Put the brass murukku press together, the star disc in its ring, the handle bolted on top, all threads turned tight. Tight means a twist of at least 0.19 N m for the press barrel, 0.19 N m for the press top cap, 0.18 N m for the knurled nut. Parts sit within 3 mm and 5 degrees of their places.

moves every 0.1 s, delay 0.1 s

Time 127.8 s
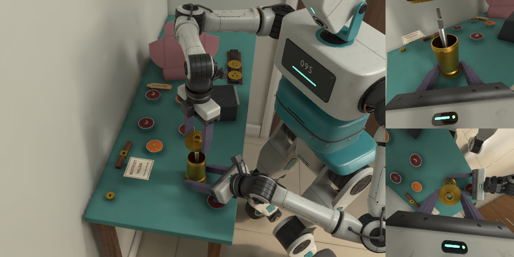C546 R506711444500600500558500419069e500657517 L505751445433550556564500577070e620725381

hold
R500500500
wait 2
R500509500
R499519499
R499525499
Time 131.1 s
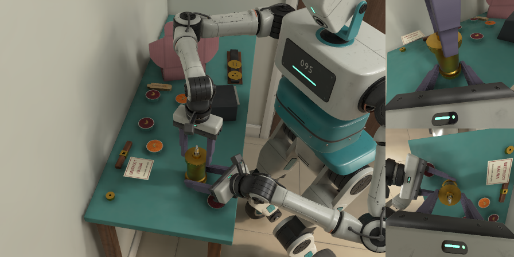C546 R506729444499600500420500560069e498664519 L505751445433550555564500577070e620725381

R501501500500553499500
R501501500500553499500
R501501500500553499500
R501501500500553500500
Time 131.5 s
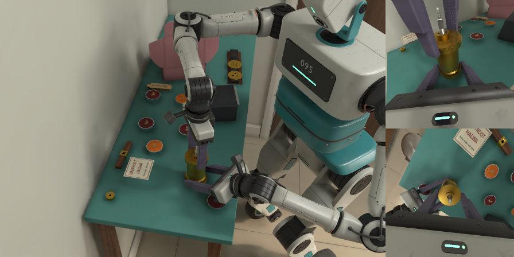C546 R506729444500600500488500599069e499663519 L505751445433550555564500577070e620725381

R501501500500553500500
R501501500500553500500e500497501
R501501500500553500500
R501501500500550500511
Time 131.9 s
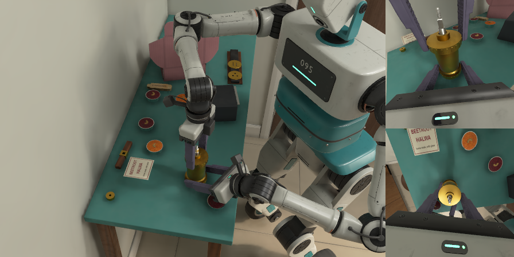C546 R506729444500600500555500584069e499663518 L505751445433550555564500577070e620725381

R500501500500534500500
R500501500499516500500
R500501499499505500500
R500500499500501500500
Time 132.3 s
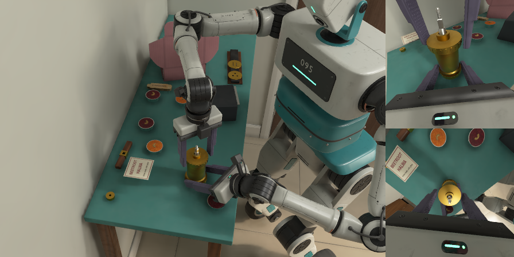C546 R506729444500600500589500545080e499662519 L505751445433550556564500577070e620725381

hold
hold
hold
hold
R500500500500480500500
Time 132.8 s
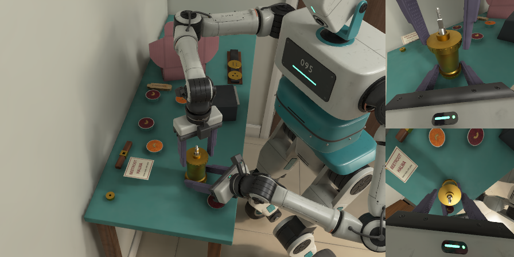C546 R506729444500600500589500545080e499662518 L505751445433550555564500577070e620725381

R500500501500460500500
R500500501500453500500
R500500500500453500500
R500500500500453500500
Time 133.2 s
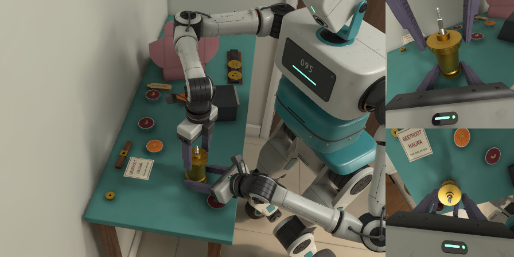C546 R506729444500600500544500590080e499663519 L505751445433550555564500577070e620725381

R500500500500452500500
R500499500500452500500
R500499500500453500500
R500500500500453500500
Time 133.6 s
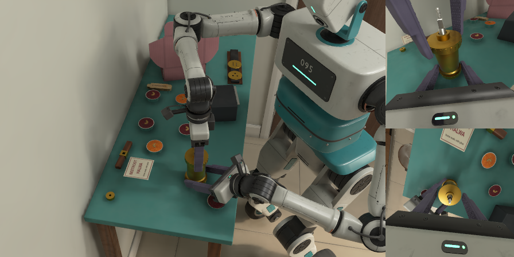C546 R506729444500600500474500597080e499664519 L505751445433550555564500577070e620725381

R499500500500452500500
R499500500500452500500
R500500500500453500500
R501500500500453500500
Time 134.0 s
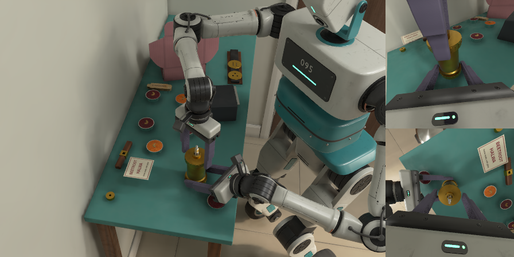C546 R506729444500600500417500556080e498665519 L505751445433550555564500577070e620725381

R500500500500455500460
R500500500500469500460
R500500500500486500460
R500500500500498500500
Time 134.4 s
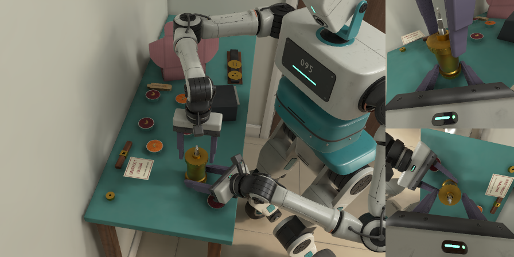C546 R506729444500600500401500512076e498665518 L505751445433550555564500577070e620725381

R500500500500508500460
R501500500500527500490
R500501500500545500490e500496502
R500501500500553500490
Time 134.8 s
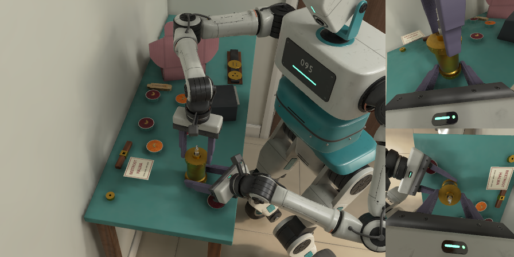C546 R506729444500600500412500548068e499664519 L505751445434550556564500577070e620725381

R500501500500554500500
R500501500500554500500
R500501500500554500500
R500501500500554500500
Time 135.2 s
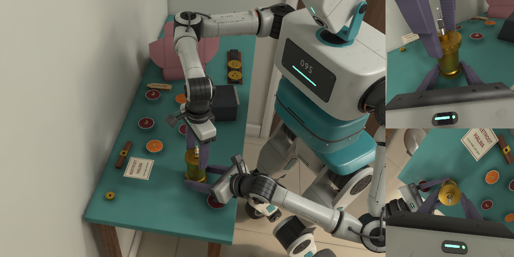C546 R506729444500600500475500597068e499663518 L505751445434550556564500577070e620725381

R500501500500555500500
R500501500500555500500
R500501500500554500500
R500501500500554500500
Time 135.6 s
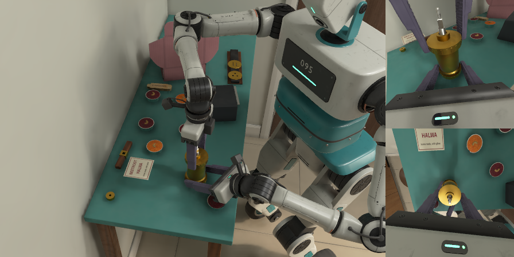C546 R506729444500600500554500584068e499663518 L505751445434550556564500577070e620725381

R500501500500551500512
R500501500500535500500
R500500500500516500500
R500500500500505500500
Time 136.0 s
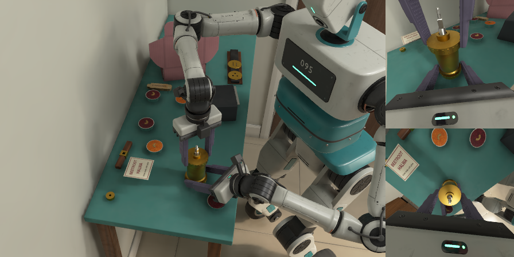C546 R506729444500600500589500546080e499663518 L505751445434550556564500577070e620725381

R500500500
hold
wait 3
R500500500500478500500
R500500500500456500500
